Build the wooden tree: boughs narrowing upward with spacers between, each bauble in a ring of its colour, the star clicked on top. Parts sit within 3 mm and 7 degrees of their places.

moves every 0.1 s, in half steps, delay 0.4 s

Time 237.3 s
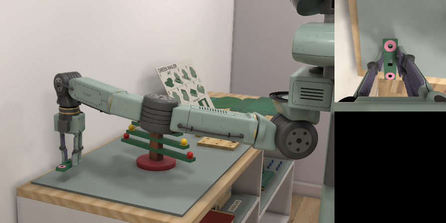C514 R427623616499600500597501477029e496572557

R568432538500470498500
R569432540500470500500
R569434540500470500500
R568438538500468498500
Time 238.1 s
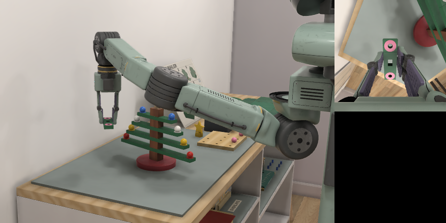C514 R456593632499600499597501523029e501554557

R577458542502468498500
R572466539502466500500
R563478533500466500500
R542496523500468500500e501500514
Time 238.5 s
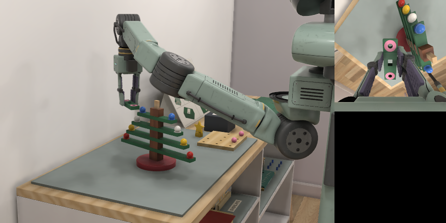C514 R472581641499600499589501546029e505546562

R524508513502472500500e490518509
R510508506502484498500e490516502
hold
hold
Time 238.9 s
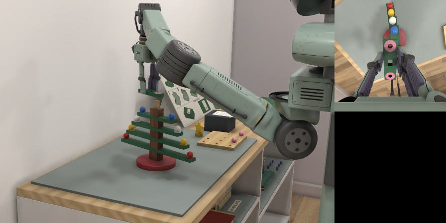C514 R487574649499600500574501567029e508542566

hold
hold
R498504500
R498508500500498502500
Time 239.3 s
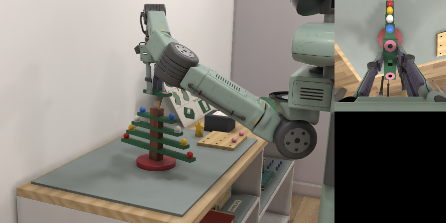C514 R490575650500600500567500574029e507543566

R500512500
R500510498
R500510500
R500510500
R500510500
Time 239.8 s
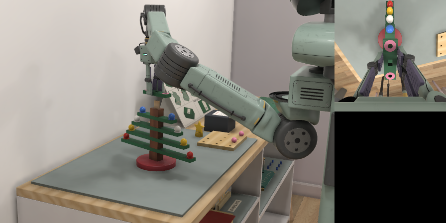C514 R489577650499600500566500575029e506544565

R500510500
R500510500
R500510500
R500510500
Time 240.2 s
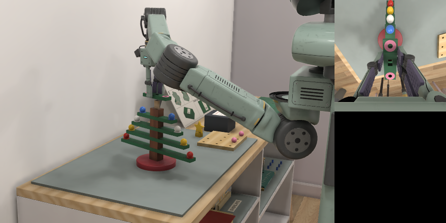C514 R489579650499600500567500575029e506545565

R500510500
hold
hold
hold
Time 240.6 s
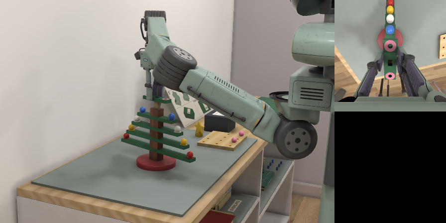C514 R489581650499600500567500575029e505546564

R500512500
R500522500
R500524500
R500516500
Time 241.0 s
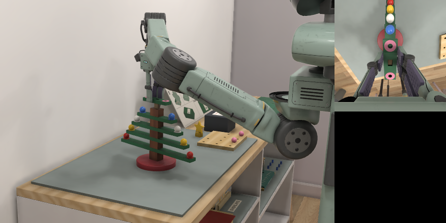C514 R489582650499600500566500575029e505546564

R500510500
R500504500500500500510
hold
hold
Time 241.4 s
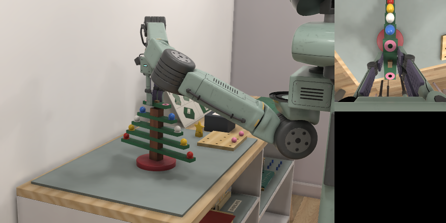C514 R489586650499600500566500575029e504548563

hold
hold
hold
R502474502
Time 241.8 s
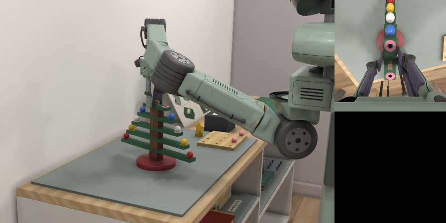C514 R489587650499600500566500575038e504548563

R510452508
R537452526498498500500
R564466547
R581490557500498500500
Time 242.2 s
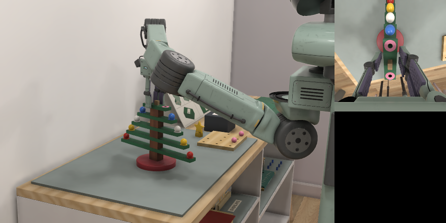C514 R489585650499600501566500575039e505547564

R583514559500496500494
R581528557e499526558
R581538559e495536561
R578546556502498498500
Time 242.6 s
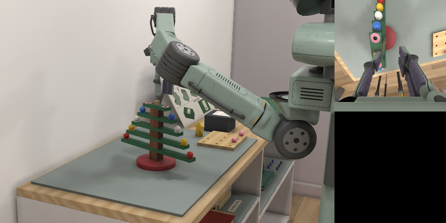C514 R502578659499600500565501576039e508542572

R578546552
R576548552500498500500
R574552553
R574554553
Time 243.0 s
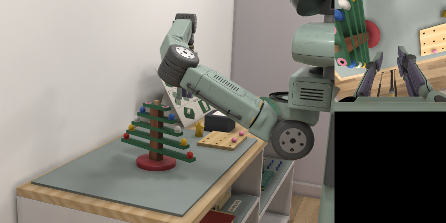C514 R520586671500600500564501577033e509547585

R575554550502498500500
R573554551
R573556551502498500500
R573558551
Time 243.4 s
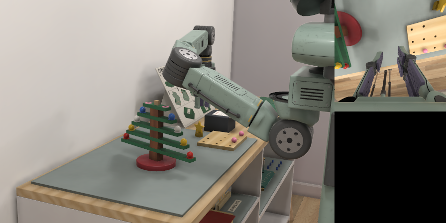C514 R536597683499600499563501577033e512550598

R571556549502498500500
R571560549
R566560546500498500500
R548552532
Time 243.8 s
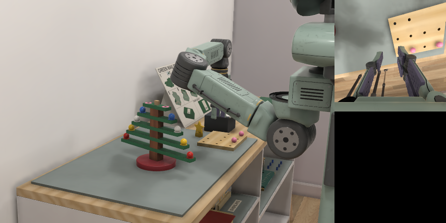C514 R552610694500600500562501578033e519555611

R527540518502498500500
R510524508
R503508503
hold
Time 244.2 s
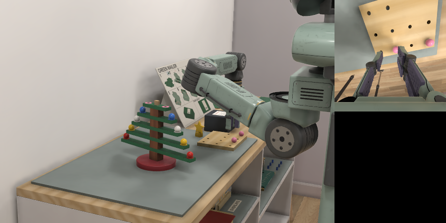C514 R566622704499600499561501579033e527561623

hold
hold
hold
R500516500
R498532498
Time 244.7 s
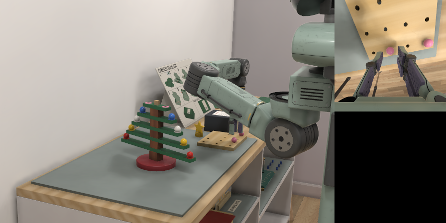C514 R568625705500600500560500580033e527563624

R498540498
R500534500500500500477
R500522500
R500510500
R500504500
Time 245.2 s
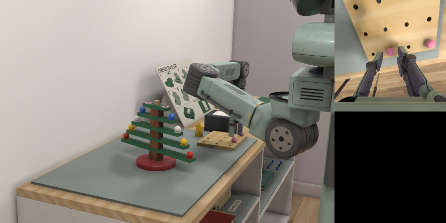C514 R568630705500600500560500580033e526566624

hold
hold
hold
hold
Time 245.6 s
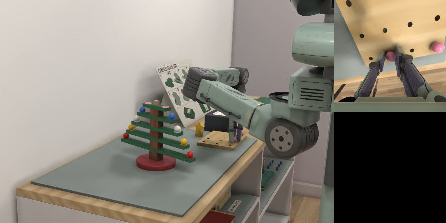C514 R568634705499600500560500580020e526567625

R500476500
R495448497
R474426485500502500500
R452424470
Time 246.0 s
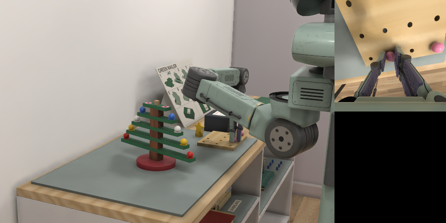C514 R568634705499600500560500580019e526567625

R435430459500502498500
R424438454500504498500
R421444452
R421448452498502500500e466482442
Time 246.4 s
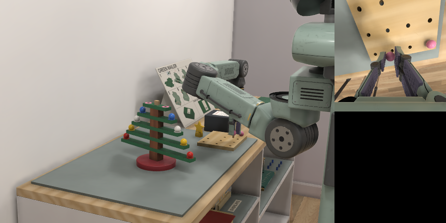C514 R564622702500600500561500579019e524560620

R419448451498502502500e470484441
R419448451498502500500
R421450452498502500500
R417448451500502500500
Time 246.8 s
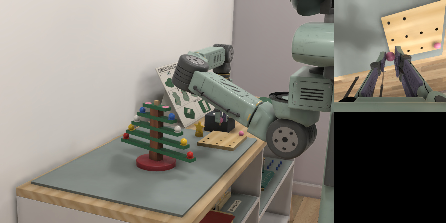C514 R547609692500600501563499578019e515555606

R419450451500504500500
R419452451
R417450449498502500500
R419454449498502500500
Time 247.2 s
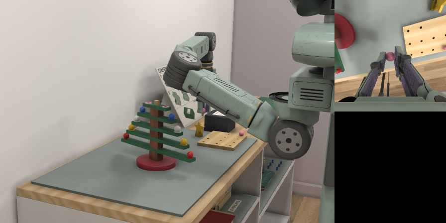C514 R529597681500600500564500577019e510551593

R419456451
R417458449500502502500
R414460448500504502500
R419468449498504500500
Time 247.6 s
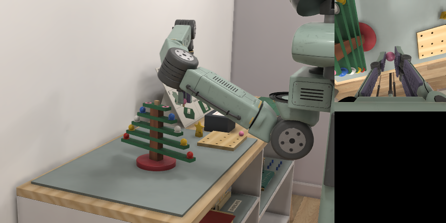C514 R511586670500600500566499575019e507548582

R433484458498504500500
R454500471
R476504487
hold
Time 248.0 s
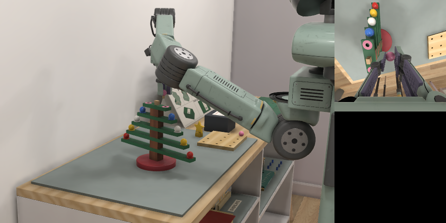C514 R493577659500600501567500574019e507546574

hold
hold
R500502500
R500506500
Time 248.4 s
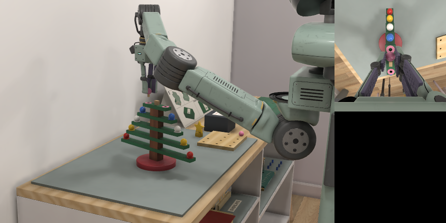C514 R484576654500600500568500573019e506547572

R500508502
R500510502
R502512500
R500512500
